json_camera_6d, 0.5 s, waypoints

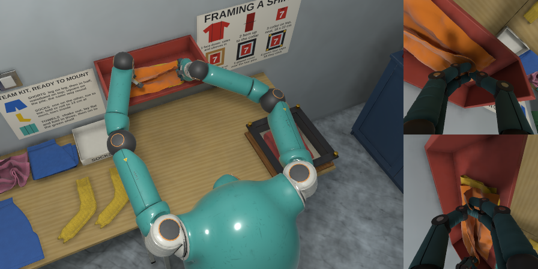R -91 -275 1544, -34 -18 92, 26 93 27, 0, tips 0 -3 144, 12 5 146, -12 3 146. L -314 -204 1502, -18 21 96, -59 76 -27, 0, tips 0 5 143, 12 -7 145, -12 -6 145. Base. Camera 1491, 1 -59 -81
{"right": {"position": [-0.091, -0.275, 1.544], "rotation": [0.905, -0.331, 0.268, 0.258, 0.927, 0.272], "gripper": 0.000, "thumb": [0.000, -0.003, 0.144], "index": [0.012, 0.005, 0.146], "middle": [-0.012, 0.003, 0.146]}, "left": {"position": [-0.314, -0.204, 1.502], "rotation": [0.791, 0.611, 0.013, -0.585, 0.764, -0.272], "gripper": 0.000, "thumb": [0.000, 0.005, 0.143], "index": [0.012, -0.007, 0.145], "middle": [-0.012, -0.006, 0.145]}, "base": [0.000, 0.000, 0.000]}

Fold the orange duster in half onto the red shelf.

{"right": {"position": [-0.083, -0.261, 1.547], "rotation": [0.904, -0.336, 0.262, 0.263, 0.924, 0.278], "gripper": 0.000, "thumb": [0.000, 0.021, 0.130], "index": [0.012, -0.014, 0.137], "middle": [-0.012, -0.015, 0.136]}, "left": {"position": [-0.318, -0.191, 1.506], "rotation": [0.791, 0.611, 0.013, -0.585, 0.763, -0.273], "gripper": 0.000, "thumb": [0.000, -0.013, 0.132], "index": [0.012, 0.010, 0.137], "middle": [-0.012, 0.010, 0.137]}, "base": [0.000, 0.000, 0.000]}
